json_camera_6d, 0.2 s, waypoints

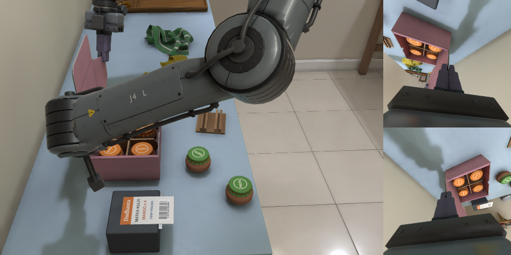R -249 -199 1084, -10 95 28, 98 15 -16, 2. L -238 40 856, -21 13 97, -96 17 -22, 6. Base. Camera 754, 1 -77 -63
{"right": {"position": [-0.249, -0.199, 1.084], "rotation": [0.197, -0.260, 0.945, 0.975, 0.150, -0.162], "gripper": 0.002}, "left": {"position": [-0.238, 0.040, 0.856], "rotation": [0.191, 0.978, -0.086, -0.960, 0.167, -0.225], "gripper": 0.006}, "base": [0.000, 0.000, 0.000]}

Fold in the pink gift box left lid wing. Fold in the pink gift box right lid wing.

{"right": {"position": [-0.237, -0.195, 1.081], "rotation": [0.364, -0.226, 0.904, 0.917, 0.259, -0.305], "gripper": 0.000}, "left": {"position": [-0.226, 0.036, 0.861], "rotation": [0.316, 0.948, -0.038, -0.890, 0.282, -0.358], "gripper": 0.000}, "base": [0.000, 0.000, 0.000]}
